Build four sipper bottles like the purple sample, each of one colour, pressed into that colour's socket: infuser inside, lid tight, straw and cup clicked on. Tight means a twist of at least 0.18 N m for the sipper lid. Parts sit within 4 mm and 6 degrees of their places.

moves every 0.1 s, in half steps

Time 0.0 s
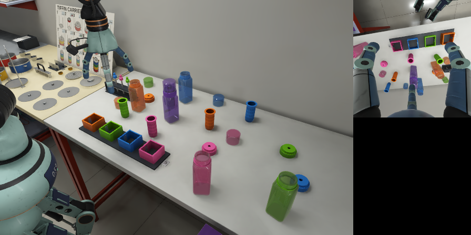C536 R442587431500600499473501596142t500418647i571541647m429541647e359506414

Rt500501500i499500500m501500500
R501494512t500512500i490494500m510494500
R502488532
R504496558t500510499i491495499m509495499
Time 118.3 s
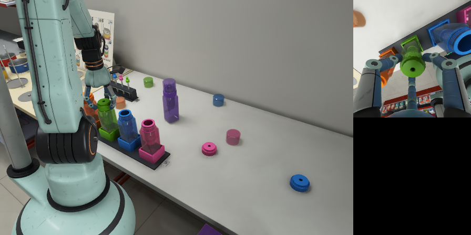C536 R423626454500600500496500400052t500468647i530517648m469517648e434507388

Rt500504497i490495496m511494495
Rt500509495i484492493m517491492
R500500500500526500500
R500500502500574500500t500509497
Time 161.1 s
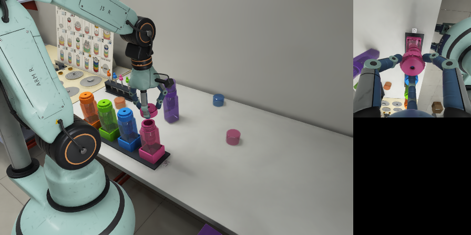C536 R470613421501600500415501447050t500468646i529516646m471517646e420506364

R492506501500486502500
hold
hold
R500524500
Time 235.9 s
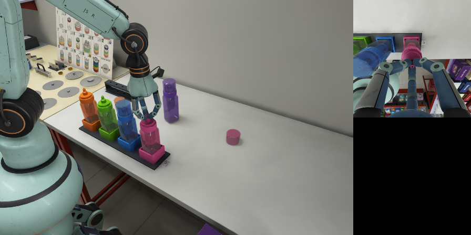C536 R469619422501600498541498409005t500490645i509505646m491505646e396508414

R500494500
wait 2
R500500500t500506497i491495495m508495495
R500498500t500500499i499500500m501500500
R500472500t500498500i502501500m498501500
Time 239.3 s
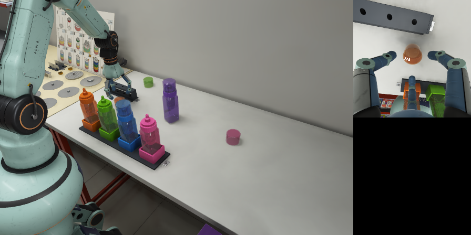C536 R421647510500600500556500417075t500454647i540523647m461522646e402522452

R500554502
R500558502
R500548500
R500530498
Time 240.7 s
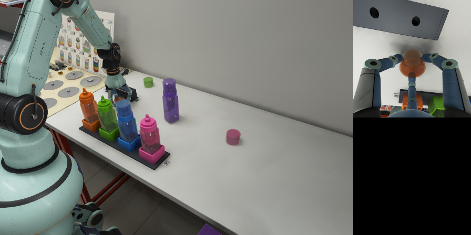C536 R421659511500600500556500417049t500468646i528516647m472516646e405528459

Rt500516494i480489491m520489491
R500482500m519489492
R500450500
R498420500
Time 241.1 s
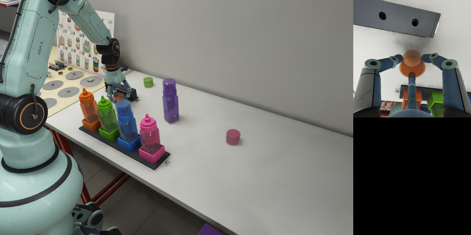C536 R421652511500600500556500417047t500469646i528516646m472515646e404525456

R494402499
R481398490
R463404478
R452410465
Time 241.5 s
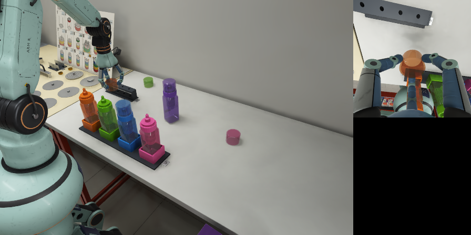C536 R415631507501600500556500417047t500469646i528516646m472515646e397516443

R445418454
R447426444
R450428435
R458432426
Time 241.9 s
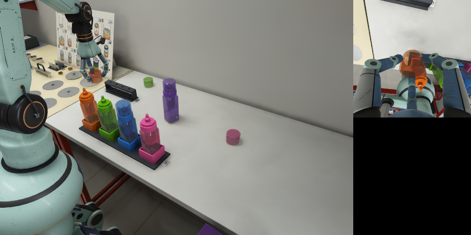C536 R405614494501600501556500417047t500469646i528516646m472515646e389508423

R467436419498500502500
R476446414
R488464409
R497492422
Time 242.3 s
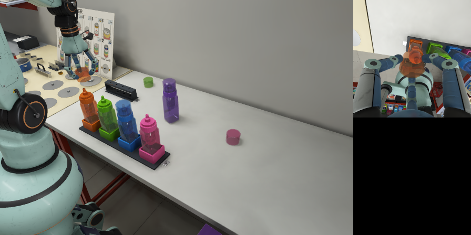C536 R401604475500600501556501417047t500469646i528516646m472515646e383505400

R502524447
R503532475
R503518492
hold
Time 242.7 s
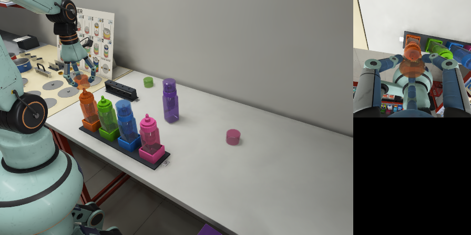C536 R401609470500600500556500417047t500469646i528516646m472515646e381506395

hold
Ri482488492
R500512500
R498534498
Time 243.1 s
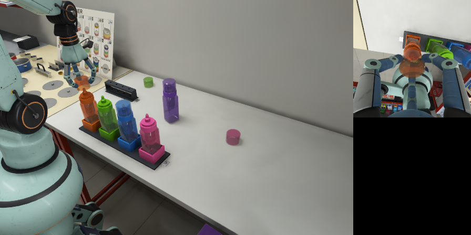C536 R401611470500600500556500417047t500469646i528515646m473515646e381506396

R498542498
R500532500
R502522500
R500518498
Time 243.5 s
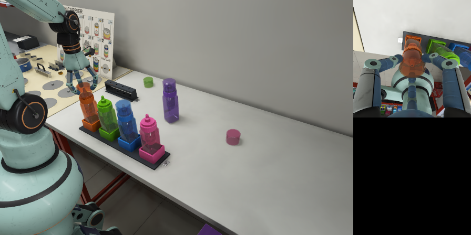C536 R401617470500600500556500417047t500469646i528515646m473516646e382505400

R500516498
R500516500
R500518500
R500522500i481490493
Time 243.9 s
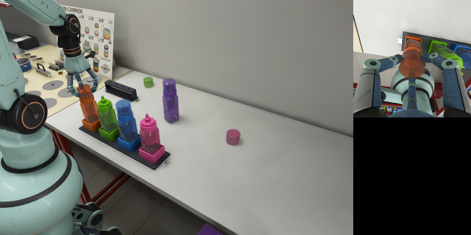C536 R401620470500600500556500417047t500469646i528515645m472516645e383505402

R500522500
R500520500500500500500
hold
hold
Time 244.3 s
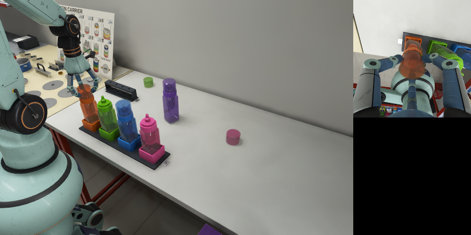C536 R401620470500600501556501417047t500469645i528516645m472516645e383505402

R500506500
R500494500
R500494500
hold
R500496500
hold
Rt500511497i485492495m515492495
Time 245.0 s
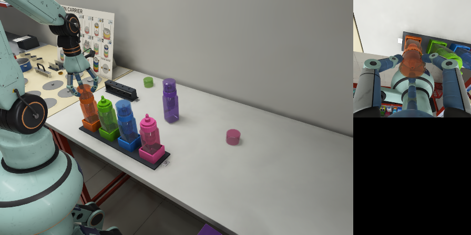C536 R401619470500600500556500417048t500468646i528516646m472516646e383505401

R500502500t500504499i495497499m505497499
R500500500t500499500i501500500m499500500
R500474500t500497500i503502500m497501500
R502446504t500495500i504502500m496502500
R510434519500498500500t500487500i511507500m489506500
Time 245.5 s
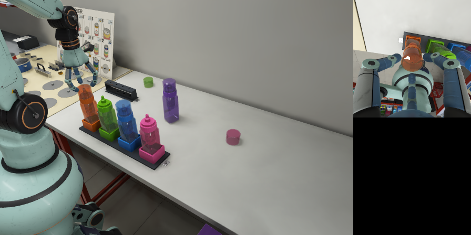C536 R402611471500600501556500417057t500464646i532518646m468518646e381505398

R523442540500494500500t500489500i509506500m490506500
R538466568498494500500m493504500
R548492585498494500500
R553506593500494500500
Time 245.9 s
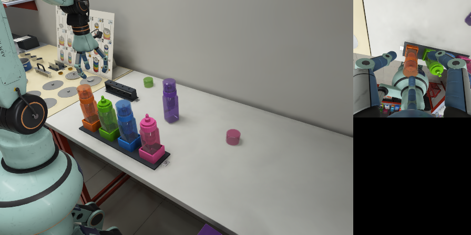C536 R410605486500600500560500420076t500454646i540523646m460523646e385506408

R552514591502494500500
R550518589502494500500
R552522591502494500500
R552526591502494498500
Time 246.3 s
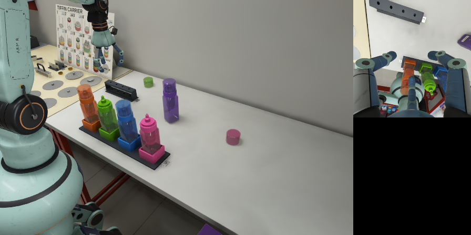C536 R421609506499600500564500423076t500454646i540523646m460523646e393510429

R550528591502494498500
R550528591502492500500
R550530589502494500500
R552534589502494498500
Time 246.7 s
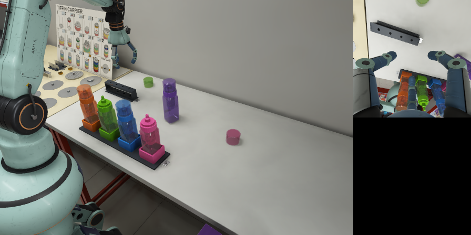C536 R432616526499600499567500426076t500454646i540523646m460523646e401520448

R550536587502494498500
R550540587502494500500
R548544585502492500500
R548550583502492498500
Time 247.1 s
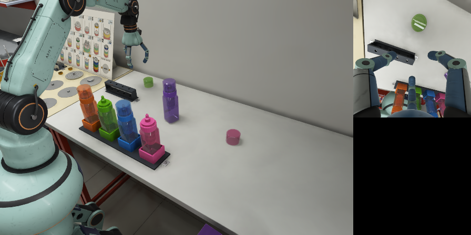C536 R442625545499600499571500430076t500454646i540523646m460523646e409535465

R545558579502494498500
R540568570502494498500
R535578560504494500500
R523578540504494500500
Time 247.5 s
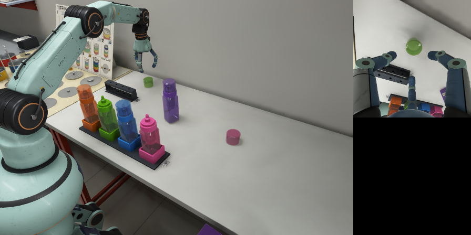C536 R450640559499600499574500433076t500454646i540523646m460523646e416558479

R512570521502494498500
R505540509
R500512504
hold
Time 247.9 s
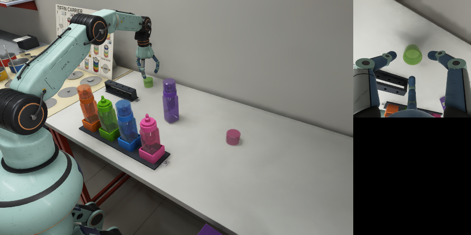C536 R451647560500600500576500435076t500454646i540523646m460523646e417565482

hold
R500526500
R500552500
R500560500
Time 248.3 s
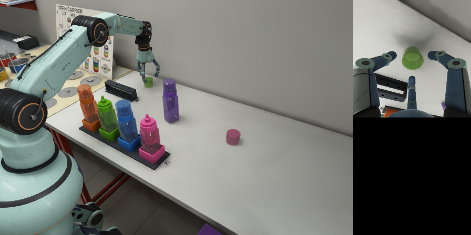C536 R450654560500600500576500435076t500454646i540523646m460523646e417567483

R500552500
R500530500
hold
hold
hold
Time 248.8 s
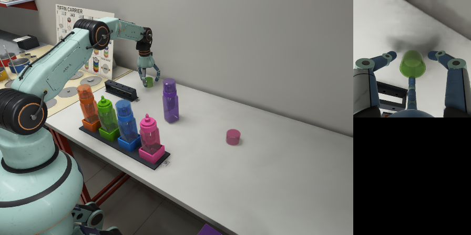C536 R450660560500600500576500435076t500454646i540523646m460523646e418570484

Rt500512500i490494500m510494500
hold
Rt500511500i490494500m510494500
Rt500506500i493496500m507496500
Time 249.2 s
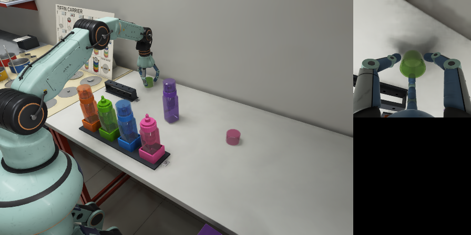C536 R450660560500600500576500435055t500466646i531518646m469518646e418570484

Ri494497499m505497499
Rt500509498i488493496m512494496
Rt500515495i481489492m519490492
Ri481489492m520490492
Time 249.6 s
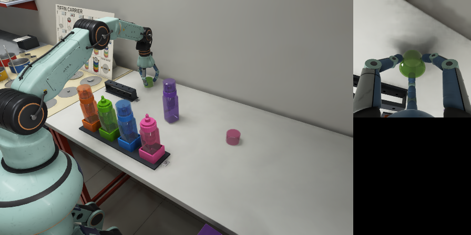C536 R450660560500600500576500435048t500469646i528516646m472516646e418570484

R500484496500502500500t500514495
R497454488500504500500
R493432471500506500500m518490493
R486426447500508500500
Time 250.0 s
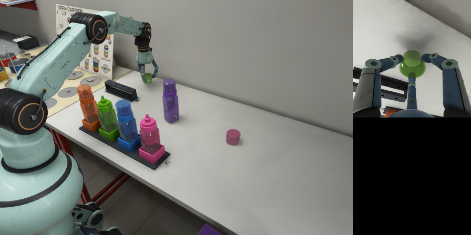C536 R450651557500600500574500433047t500469646i528516646m472516646e417562481

R480430428500508500500
R477436418498508502500
R476442412498508502500
R476446410498508500500
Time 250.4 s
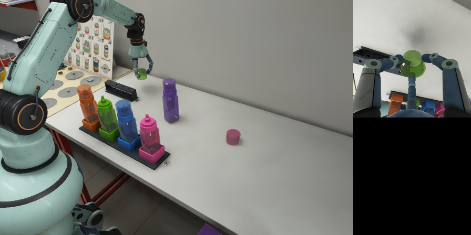C536 R445637540500600501570501428047t500469646i528516646m472516646e413539467

R476450408498508500500
R476452408498508500500
R474452408498508502500
R474454408498508502500
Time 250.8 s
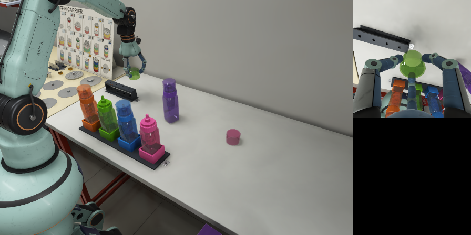C536 R440626520500600501565501424047t500469646i528516646m472516646e406522450

R475456406498508500500
R475458406498508500500
R473458406498508502500
R473458406498508502500
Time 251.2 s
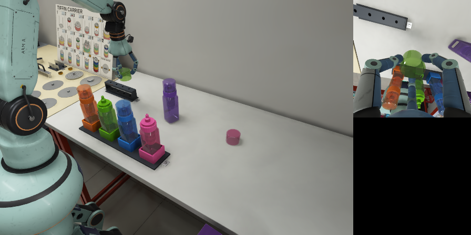C536 R435617500500600501561501421047t500469646i528516646m472516646e398512432

R475460404498508500500
R475462404496508500500
R473464404496508500500
R473468404498508502500
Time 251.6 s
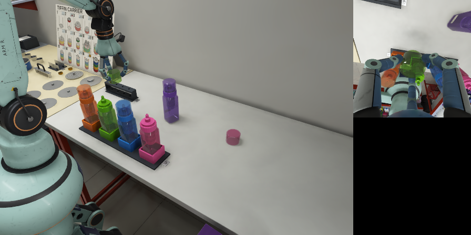C536 R430608479501600501556500417047t500469646i528516646m472516646e387506413

R473474402498508502500
R475482402498508500500
R478500416498508500500
R484522443498508500500
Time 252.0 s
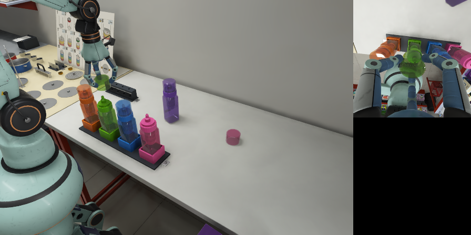C536 R424605458500600501551501414047t500469646i528516646m472516646e373505398

R492528469
R499516488
hold
hold
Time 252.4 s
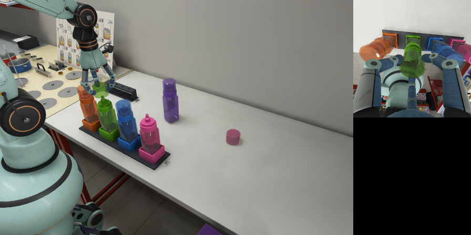C536 R424609454500600500549500413047t500469646i528516646m472516646e371506397

R502522500
R502542500i481491492
R502540502
R500526500
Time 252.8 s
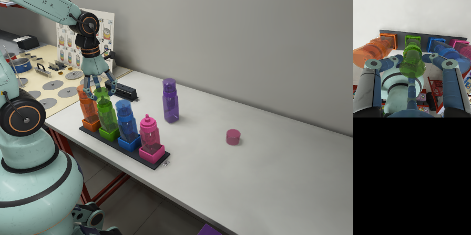C536 R424615454500600500549500413047t500469646i528516646m472515646e374505400

R500518500
R500516500
R500516500
R500518500
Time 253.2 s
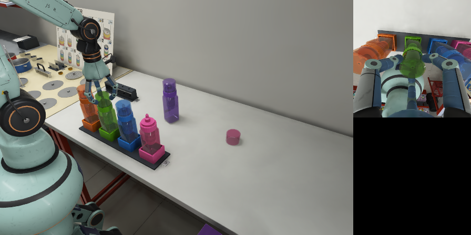C536 R424619454500600500549500413047t500470646i527516646m471515646e376505402

R500518500
R500522498
R500522498i482489493
hold
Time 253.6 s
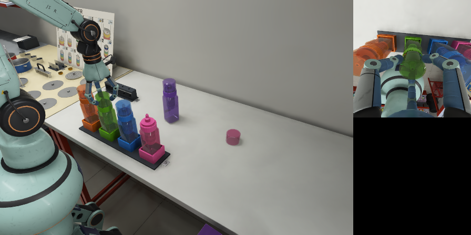C536 R424620454500600501549501413047t500470645i527516645m471515645e376505403

hold
R500506500
R500494500
R500494500
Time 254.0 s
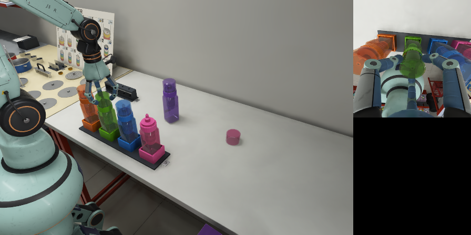C536 R424619454500600500549500413048t500469646i528516645m471515645e376505402

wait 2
R500502500t500507498i490494497m510495497
R500500500t500500499i499500500m501500500
R500472500t500498500i502501500m498501500
R504438500t500496500i503502500m497502500
R520418498t500489501i509505500m492505500
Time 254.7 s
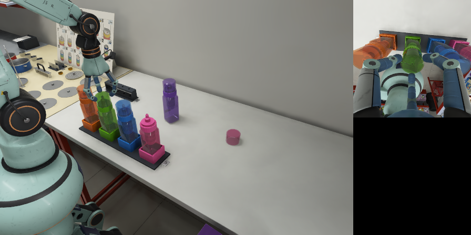C536 R424613454500600500549500413053t500467646i530517646m469517646e373505399

R542424495t500487501i510506501m491506501
R574450492
R599478489
R611500486m499501500
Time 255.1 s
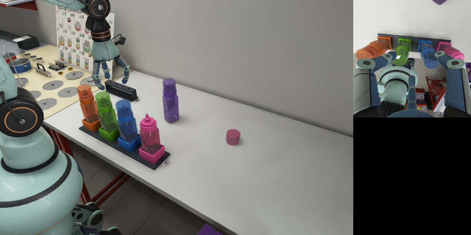C536 R439601453500600501549501413075t500454647i539523647m460522647e374505404

R609512486
R609522486
R609528486
R609532486
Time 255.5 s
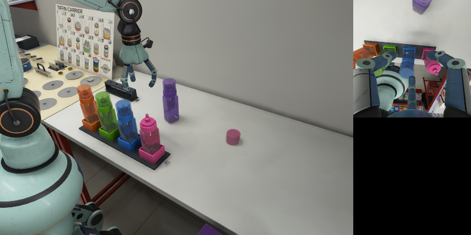C536 R463605450499600500549501413076t500454647i539523647m460523647e391507415

R607532486
R607536486
R607538486
R605538486
